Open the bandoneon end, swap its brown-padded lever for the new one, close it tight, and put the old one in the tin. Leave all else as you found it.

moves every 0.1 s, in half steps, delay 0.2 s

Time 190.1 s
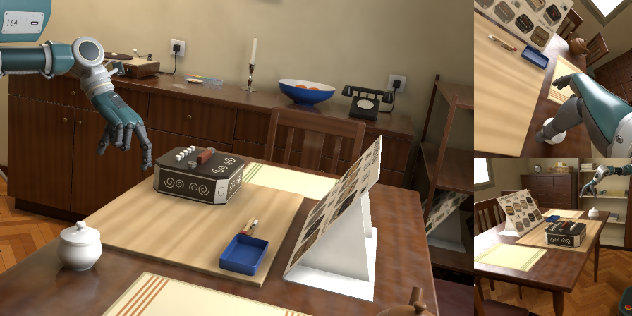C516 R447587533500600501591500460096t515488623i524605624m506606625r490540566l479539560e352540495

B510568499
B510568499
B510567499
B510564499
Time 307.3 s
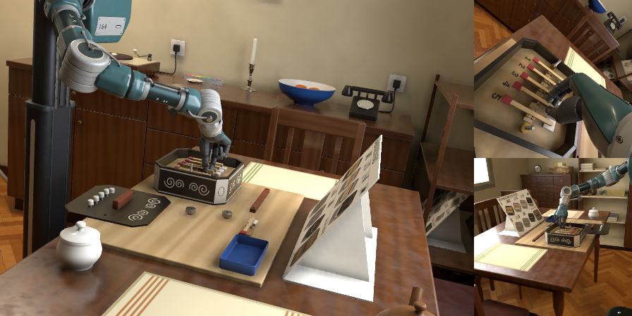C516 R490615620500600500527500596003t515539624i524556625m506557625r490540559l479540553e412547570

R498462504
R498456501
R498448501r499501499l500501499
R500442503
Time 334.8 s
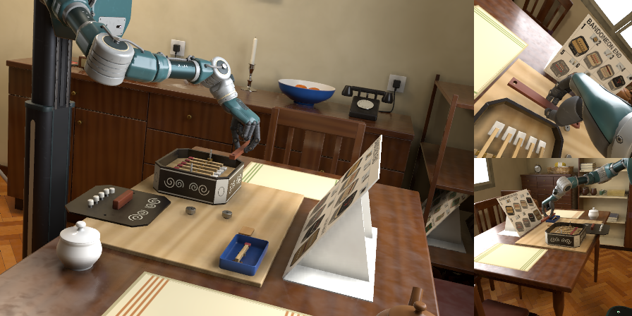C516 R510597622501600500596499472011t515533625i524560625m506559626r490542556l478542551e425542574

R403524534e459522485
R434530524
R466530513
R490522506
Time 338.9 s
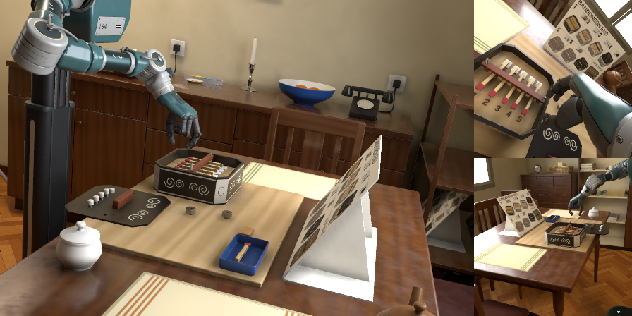C516 R468597609501600500597499474033t515523625i524570625m507571625r490540566l479539559e387536554

R424510413500502500500
R429528419
R437556428500502500500
R450578448
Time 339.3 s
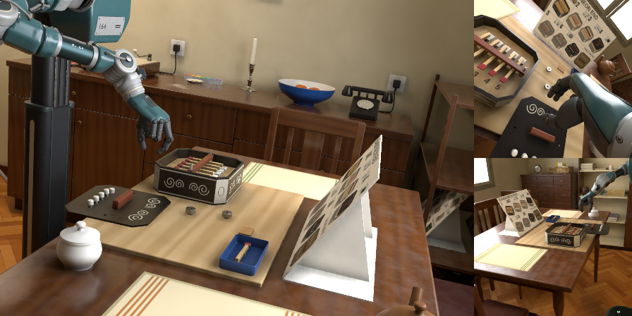C516 R451598590500600500596500473033t515523625i524570625m507571625r490540566l479539559e362524551

R467588467
R484578484
R495554497
R497532503
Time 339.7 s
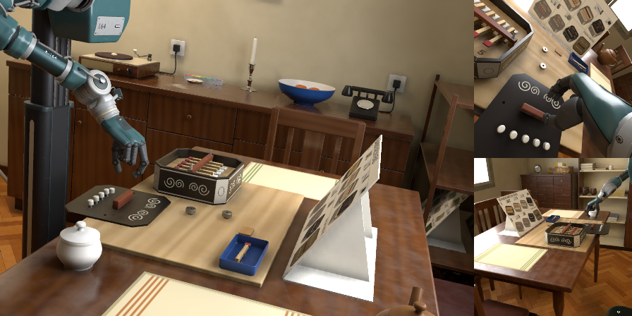C516 R441613577500600500596500472033t515523625i524570625m507571625r490540566l479539559e353521552

R497518503
R500508503500500500500
R500502503
hold
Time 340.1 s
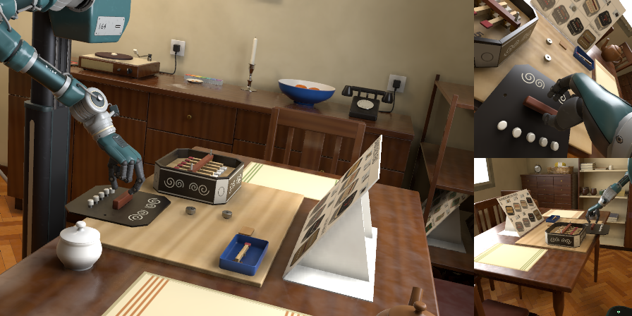C516 R440622576500600500596500472033t515523625i524570625m507571625r490540566l479539559e355525552

hold
R498510504498496501500e509500498
R498522507498492501500
R500526506
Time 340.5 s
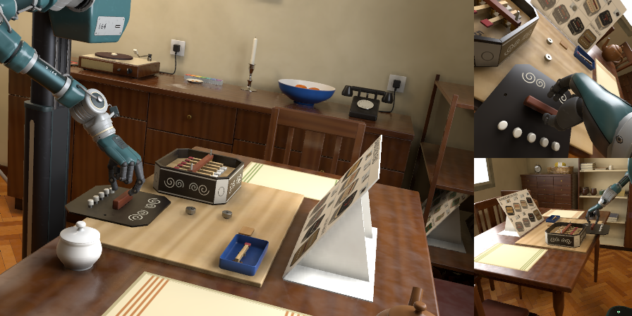C516 R440623577500600500596500472033t515523625i524570625m507571625r490540566l479539559e356525552

R498526504500496500500t500504500i499497500m500497500
R500518503t500506500i499495500m500495500
R500510503t500506500i500495500
Rt500506500i500495500m500495500
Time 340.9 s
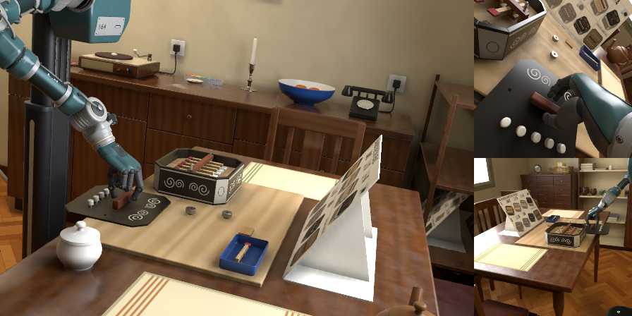C516 R440628577500600500597500476030t515525625i524569625m507570625r490540566l479539559e358528552

Rt500505500i500495500m500495500
R500500503t500505500i500495500m500495500
Rt500501500i500494500m500495500
Ri500499500m500495500
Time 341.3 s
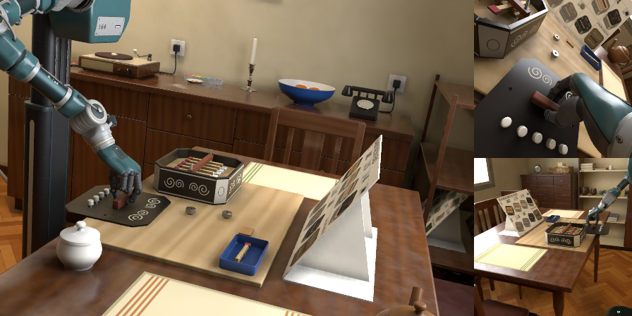C516 R440629577500600500597500476017t515531625i524562626m507563625r490540566l479539559e358529553

Rt501505498i500498499m499499499
Rt501511497i499497498m499498498r500501498l500500499
Rt502515496i499494498m499497498r500500497l501500497
Rt501514496m500495498
Rr500500497
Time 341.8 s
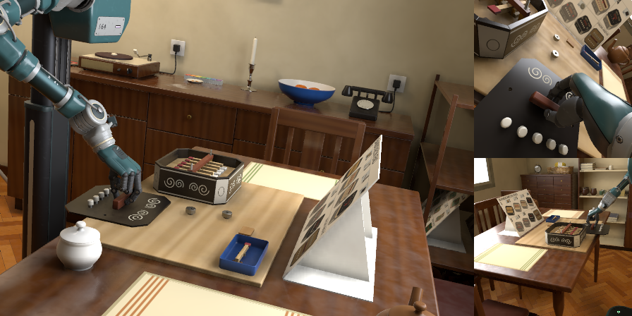C516 R440630577500600500597500476015t515531625i524561625m506561625r490540566l479539559e358529553

Rt501512496r500500497l501500498
Rl500500498
Rr500500497l500500498
Rl500500498
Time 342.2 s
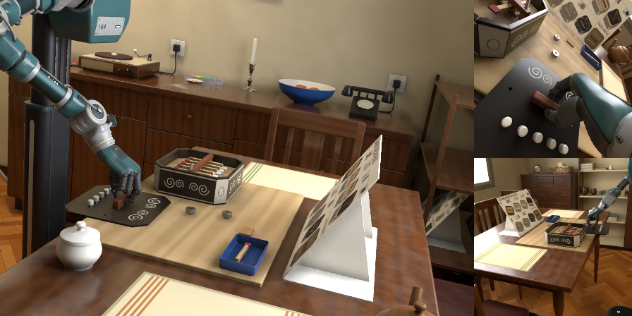C516 R440630577500600500597500476014t515533624i524561625m506561625r490540562l479539556e358529553

R500496503
R500488503t501512497r500501497l500501498
R498476501
R498470501
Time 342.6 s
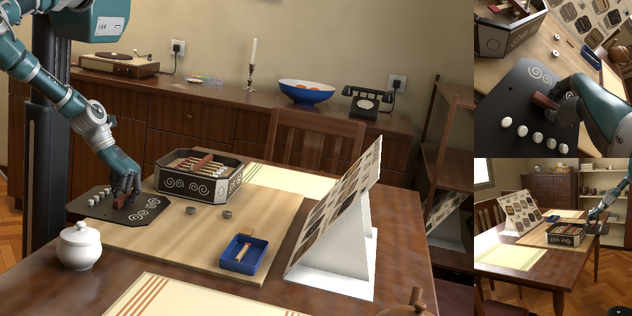C516 R440629577500600500597500476014t515533624i524561626m506561625r491540559l479539554e358529553

R498466504r499501499l500501499
R500460503
R501454502
R500460503r500502499l500501499
